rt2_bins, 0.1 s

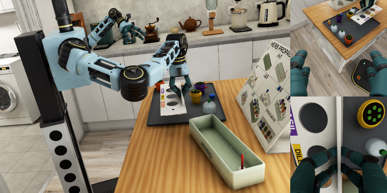R 477 -224 965, 0 0 -100, 96 -28 0, 0, tips 19 -6 129, 19 8 130, -19 8 130, -19 -6 130. L 406 322 1139, 36 -66 -66, -86 -51 3, 112, tips 19 66 131, 19 -66 131, -19 -66 131, -19 66 131. Camera 160 -1163 1385, 15 91 -39, 96 -22 -15

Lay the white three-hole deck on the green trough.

0 130 109 130 128 129 132 255 128 128 128 128 128 128 128 128 128 128 128 128 128 128 128 128 128 128 0 128 128 128 128 128 128 128 128 128 128 128 128
